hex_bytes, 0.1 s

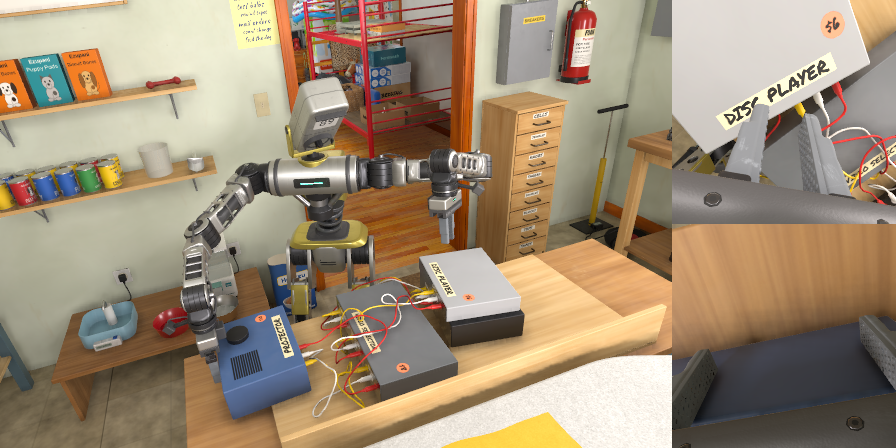R -402 835 873, 0 100 0, -33 0 95, 110. L 241 627 1060, 3 99 -17, -56 -12 -82, 24. Base. Camera 897, -5 47 88, 99 10 0

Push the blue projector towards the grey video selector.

7F67FC7FF800800800000800800800800800800C6F800800800
